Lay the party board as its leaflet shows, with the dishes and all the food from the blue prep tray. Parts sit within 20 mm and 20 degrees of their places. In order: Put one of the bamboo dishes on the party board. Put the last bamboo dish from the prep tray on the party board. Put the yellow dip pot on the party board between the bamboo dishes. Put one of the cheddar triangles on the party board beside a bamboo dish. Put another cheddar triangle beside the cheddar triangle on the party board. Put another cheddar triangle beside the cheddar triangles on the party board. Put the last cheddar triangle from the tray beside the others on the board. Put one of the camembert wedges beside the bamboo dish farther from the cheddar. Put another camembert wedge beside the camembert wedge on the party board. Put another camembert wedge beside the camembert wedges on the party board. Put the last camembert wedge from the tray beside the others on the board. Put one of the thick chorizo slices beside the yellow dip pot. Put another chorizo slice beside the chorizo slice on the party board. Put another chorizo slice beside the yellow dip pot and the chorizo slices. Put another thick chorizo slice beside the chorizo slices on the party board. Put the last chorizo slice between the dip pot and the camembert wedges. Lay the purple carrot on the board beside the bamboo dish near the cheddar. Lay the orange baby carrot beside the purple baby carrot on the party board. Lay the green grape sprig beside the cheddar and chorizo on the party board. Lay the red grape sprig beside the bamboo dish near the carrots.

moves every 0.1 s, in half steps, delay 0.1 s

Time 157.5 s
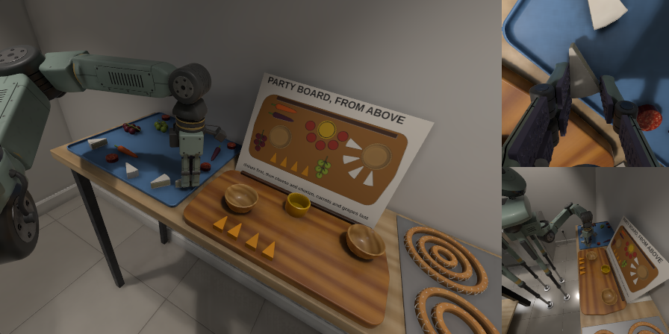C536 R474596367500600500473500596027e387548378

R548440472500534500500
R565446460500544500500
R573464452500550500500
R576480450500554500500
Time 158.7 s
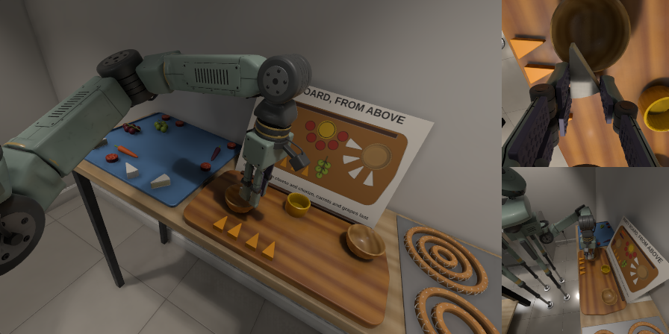C536 R520582339500600500575500566027e446545378

R575500453500552500500
R576502451499554497500e573492461
R577502452499554497500e565482455
R577498452499552497500e569490451
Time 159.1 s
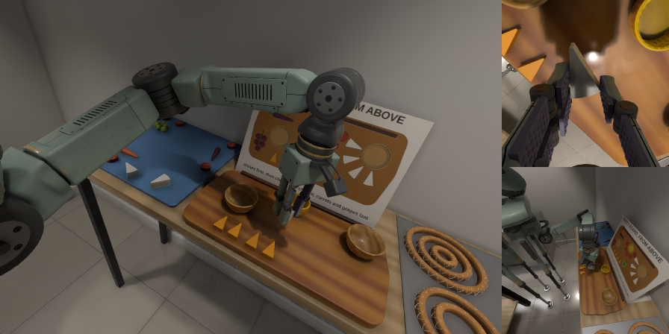C536 R535582329499600500594501535027e460545372

R578498450499554497500
R577502452501554498500
R577508454501554498500
R575518453499554497500
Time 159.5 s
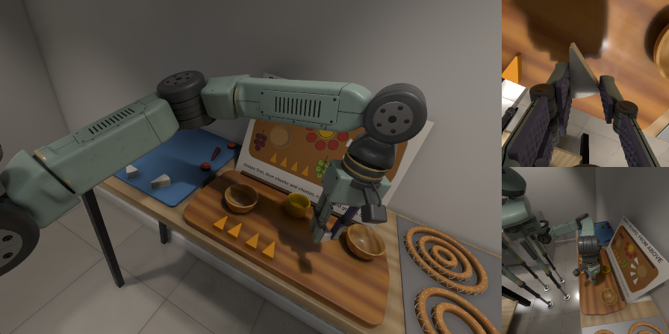C536 R552582319499600500600501494027e476544360

R574532455499552497500
R570544458501548498500
R553548467501536498500
R534546478501524498500
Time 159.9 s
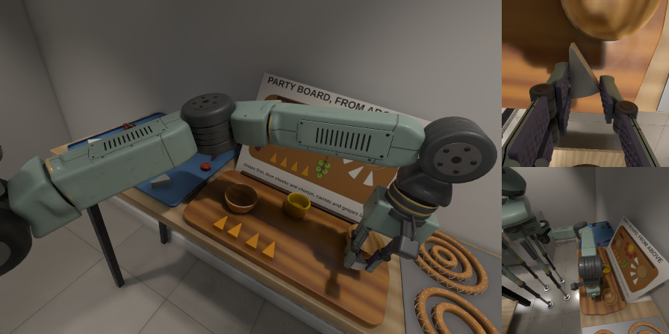C536 R569589308499600500590501456027e490549346

R517532492499512497500
R505516498
R501506503
hold
